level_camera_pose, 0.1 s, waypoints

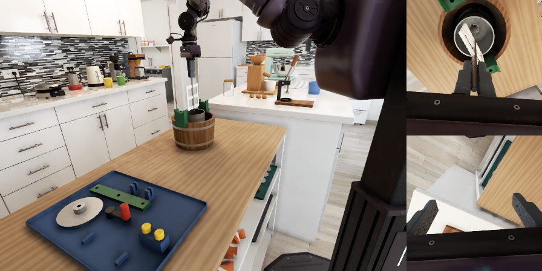R 476 14 908, 0 100 0, -100 0 -6, 110. L -56 107 969, 1 100 1, -46 0 89, 8. Base. Camera 440, -1 38 92, 100 3 0
R619504477500600500400500494110 L486527492501600501454500589008 B500500500

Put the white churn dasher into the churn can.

L486535492500600500454500589000
